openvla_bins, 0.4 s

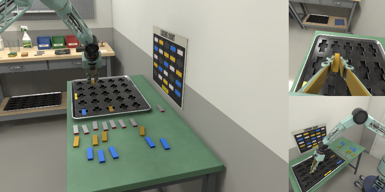R -364 -119 1734, -14 56 82, 97 -8 22, 21. Base. Camera 651, 0 -92 -39

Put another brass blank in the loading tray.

104 114 187 128 122 125 15 128 128 128
